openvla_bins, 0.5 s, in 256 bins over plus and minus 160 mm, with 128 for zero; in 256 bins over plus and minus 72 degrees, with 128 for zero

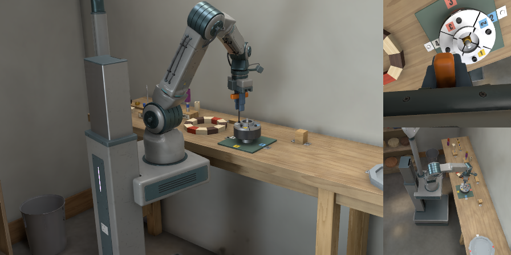R 190 -81 2016, 3 94 33, 46 28 -84, 17. Base. Camera 720, -4 -95 -32

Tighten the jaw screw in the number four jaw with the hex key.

129 129 126 131 227 162 0 128 128 128
